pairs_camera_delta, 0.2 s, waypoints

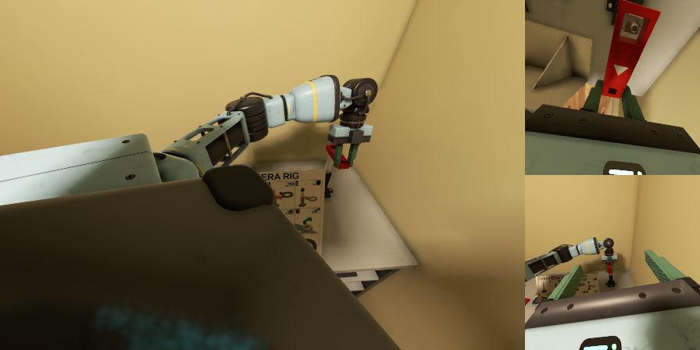R 296 -2 42, -2 -63 77, 98 -17 -12, 110. L 264 -39 571, 2 89 46, 99 -7 8, 33. Base. Head 57 43. Camera 1399, 0 -73 -69

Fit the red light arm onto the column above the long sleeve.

R: position x=-2 y=-1 z=-1 rotation rx=-0.1 ry=+0.0 rz=+0.1 | L: position x=+6 y=+15 z=+12 rotation rx=+0.1 ry=+0.4 rz=-0.2 grip=-33 | base forward=-1 left=+0 turn_left=+0.0 | head pan=-0.1 tilt=+0.0
